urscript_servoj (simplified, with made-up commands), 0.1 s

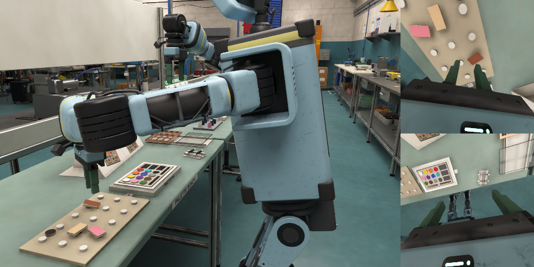R joints 109 40 -66 110 -74 115 -105, 389 -187 356, 0 0 -100, 0 -100 0, 110. L joints 91 52 -90 101 82 -83 105, 461 282 89, -1 -1 -100, 83 -56 0, 34. Torso joints 500. Base. Camera -89 964 467, 30 -92 -26, -95 -31 0
right: servoj([1.9006, 0.6983, -1.1468, 1.9216, -1.2917, 2.0052, -1.8369])
right: rq_move(0)
left: servoj([1.5900, 0.9121, -1.5757, 1.7698, 1.4387, -1.4428, 1.8409])
left: rq_move(176)
set_torso([0.500])
set_base([0.000, 0.000, 0.0000])

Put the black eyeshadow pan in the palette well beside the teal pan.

left: servoj([1.5814, 0.9876, -1.5706, 1.6753, 1.4479, -1.4203, 1.7157])
set_base([0.000, 0.000, 0.0001])
